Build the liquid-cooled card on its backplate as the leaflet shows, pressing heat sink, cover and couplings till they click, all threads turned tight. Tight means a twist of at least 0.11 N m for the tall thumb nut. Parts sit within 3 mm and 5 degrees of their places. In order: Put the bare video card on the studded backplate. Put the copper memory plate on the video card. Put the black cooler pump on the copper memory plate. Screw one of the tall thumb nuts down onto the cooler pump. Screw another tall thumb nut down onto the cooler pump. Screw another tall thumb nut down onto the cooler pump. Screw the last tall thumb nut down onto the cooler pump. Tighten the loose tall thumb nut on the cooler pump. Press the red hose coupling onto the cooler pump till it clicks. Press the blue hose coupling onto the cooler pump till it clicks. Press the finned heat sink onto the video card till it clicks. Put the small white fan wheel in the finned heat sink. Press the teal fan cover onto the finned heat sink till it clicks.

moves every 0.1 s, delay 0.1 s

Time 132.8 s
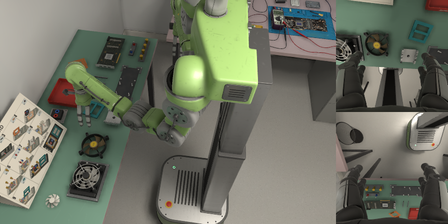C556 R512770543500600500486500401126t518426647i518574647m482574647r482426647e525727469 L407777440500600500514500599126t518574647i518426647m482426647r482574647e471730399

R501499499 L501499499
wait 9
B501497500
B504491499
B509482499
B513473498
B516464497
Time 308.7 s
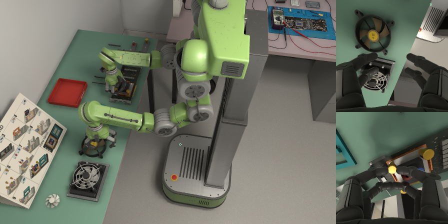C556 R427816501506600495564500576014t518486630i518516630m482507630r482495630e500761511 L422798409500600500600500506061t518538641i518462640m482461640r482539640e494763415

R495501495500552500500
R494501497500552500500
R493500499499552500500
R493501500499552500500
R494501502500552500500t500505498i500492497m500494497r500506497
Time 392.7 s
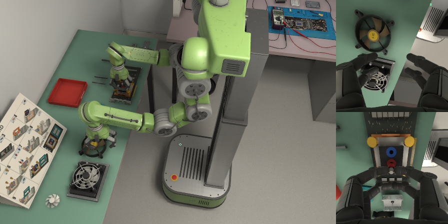C556 R433812504499600493599500483009t519487631i518512631m482506629r482494629e510761513 L422798409500600500600500506061t518538641i518462640m482461640r482539640e494763415

R501503501
hold
hold
R502503500
R502504501
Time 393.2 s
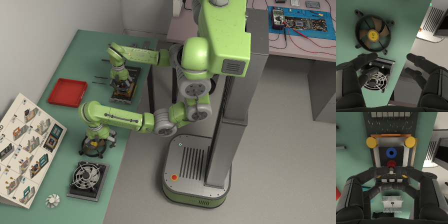C556 R433813504499600493599500483009t519487631i518512631m482506629r482494629e511761513 L422798409500600500600500506061t518538641i518462640m482461640r482539640e494763415

R502504501
R502505501
hold
hold
hold
R502505500500500499500i501485492m500490494r500510494
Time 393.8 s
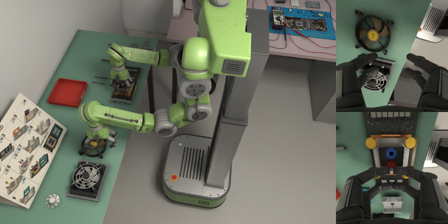C556 R433813504498600493599500483009t519487631i518512631m482506629r482494629e511761513 L422798409500600500600500506061t518538641i518462640m482461640r482539640e494763415

R502507500501500499500t500509495i501485492
R502507500i501485492
R503507501500500499500i501485492
R503507501500500499500
hold
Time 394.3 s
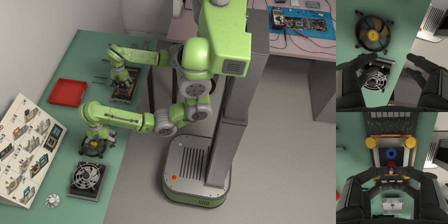C556 R433814504499600495599500483009t519487631i518512630m482506629r482495629e510761512 L422798409500600500600500506061t518538641i518462640m482461640r482539640e494763415

hold
hold
hold
hold
hold
hold
